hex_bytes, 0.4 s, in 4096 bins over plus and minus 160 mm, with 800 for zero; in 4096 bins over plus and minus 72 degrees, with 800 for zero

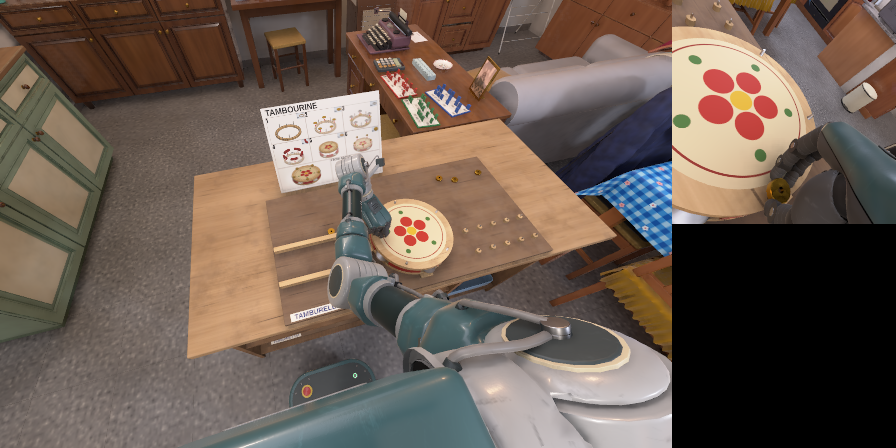R 125 682 417, 0 100 0, 69 0 -72, 17, tips 16 30 124, 24 62 125, 6 63 125, -10 43 56, -22 42 51. Base. Camera 762, 0 84 54, 100 0 0

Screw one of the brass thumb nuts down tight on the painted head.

8008118067FA801754C837F876A81D81384F81180484E80F800800800800800800800800800
